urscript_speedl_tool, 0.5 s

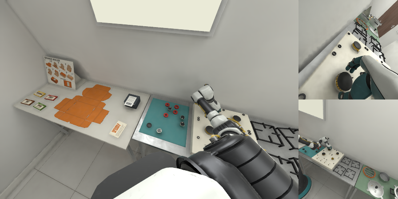R 485 665 460, 1 100 -1, 95 -1 -31, 59, tips 15 9 124, 24 83 125, 6 84 125, -9 40 61, -21 39 54. Base. Head -26 49. Camera 760, 0 75 66, 100 0 0

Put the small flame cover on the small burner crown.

speedl(in_tool([-0.062, -0.113, -0.047, -0.01, 0.01, -0.82]), a=5)
rq_move(100)
set_thumb([0.000, 0.000, 0.000])
set_index([0.000, 0.000, 0.000])
set_middle([0.000, 0.000, 0.000])
set_ring([0.000, 0.000, 0.000])
set_little([0.000, -0.001, 0.003])
set_base([0.000, 0.000, 0.000])
set_head([0.00, 0.00])
